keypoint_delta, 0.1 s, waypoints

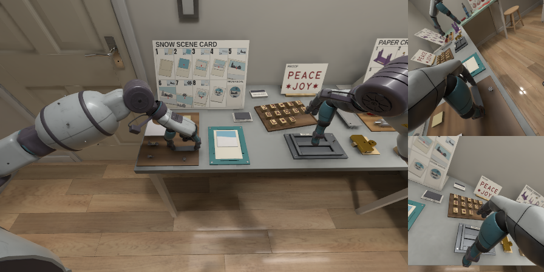R 362 400 379, 0 100 0, 29 0 96, 119, tips 21 -14 152, 30 130 154, 6 130 155. L -75 521 375, 0 100 -1, -100 0 -2, 45, tips 21 -13 153, 22 -103 154, 9 -54 92. Base. Head 17 51. Camera 556, 0 77 64, 100 0 0

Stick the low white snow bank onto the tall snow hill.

R500501500 L499500500507501500498500500t500495500i500504500m500500500 B500500500 E499500
